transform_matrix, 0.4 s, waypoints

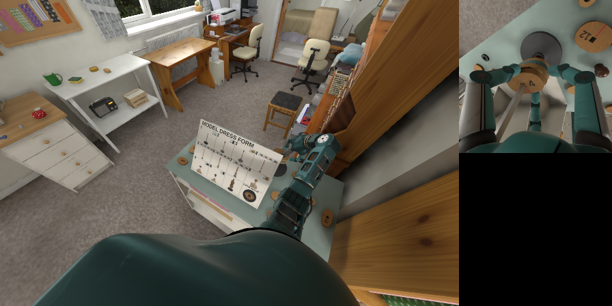R 646 42 908, -1 33 -94, -84 -52 -17, 56, tips 0 -38 152, 29 16 151, -33 19 152. Base. Head 32 52. Camera 94 40 1532, 52 32 -79, 53 -85 0
matrix: 0.550 -0.835 -0.011 0.646 -0.787 -0.522 0.328 0.042 -0.280 -0.172 -0.945 0.908; gripper: 0.056; thumb: 0.000 -0.038 0.152; index: 0.029 0.016 0.151; middle: -0.033 0.019 0.152
base: 0.000 0.000 0.000
head: 0.558 0.910

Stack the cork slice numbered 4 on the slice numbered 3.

matrix: 0.550 -0.835 -0.009 0.646 -0.788 -0.522 0.328 0.042 -0.279 -0.173 -0.945 0.908; gripper: 0.065; thumb: 0.000 -0.043 0.152; index: 0.032 0.019 0.151; middle: -0.038 0.022 0.152
head: 0.556 0.910
